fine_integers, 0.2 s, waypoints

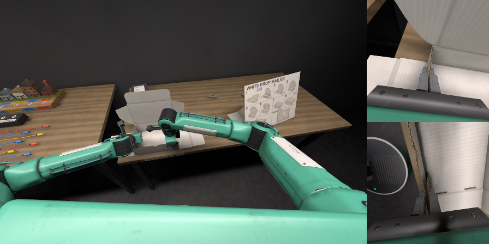R 485 77 58, 1 -1 -100, 98 20 1, 9. L 553 300 42, 74 15 -66, 20 -98 0, 2. Base. Camera 132 4 661, 65 2 -76, 3 -100 0
48466,7722,5755,19838,24188,1,854,55295,29988,4191,-27727,-2729,-12639,204,0,0,0

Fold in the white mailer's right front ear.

48030,7924,5820,19821,24340,-20,37,55429,30105,3864,-27591,-2749,-12800,0,15,1,2
